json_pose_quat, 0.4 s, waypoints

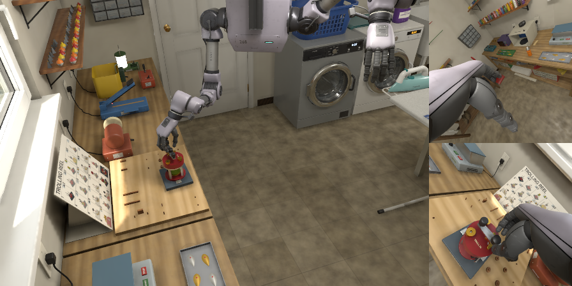R 512 -334 187, 0 0 -100, 82 -58 0, 30, tips 14 24 125, 22 69 126, 5 69 125, -11 41 65, -27 38 59. L 592 425 635, 0 0 -100, -100 0 0, 96, tips 15 12 123, 26 -105 124, 5 -106 125, -16 -106 122, -40 -102 103. Base. Camera 1687 240 1127, -77 -24 -59, -24 97 -7
{"right": {"position": [0.512, -0.334, 0.187], "rotation": [0.001, 0.888, 0.459, -0.003], "gripper": 0.030, "thumb": [0.014, 0.024, 0.125], "index": [0.022, 0.069, 0.126], "middle": [0.005, 0.069, 0.125], "ring": [-0.011, 0.041, 0.065], "little": [-0.027, 0.038, 0.059]}, "left": {"position": [0.592, 0.425, 0.635], "rotation": [0.000, 0.707, -0.707, 0.000], "gripper": 0.096, "thumb": [0.015, 0.012, 0.123], "index": [0.026, -0.105, 0.124], "middle": [0.005, -0.106, 0.125], "ring": [-0.016, -0.106, 0.122], "little": [-0.040, -0.102, 0.103]}, "base": [0.000, 0.000, 0.000]}

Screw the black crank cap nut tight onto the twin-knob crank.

{"right": {"position": [0.512, -0.333, 0.181], "rotation": [-0.002, 0.793, 0.609, -0.001], "gripper": 0.029, "thumb": [0.014, 0.024, 0.124], "index": [0.023, 0.069, 0.125], "ring": [-0.012, 0.041, 0.065]}}
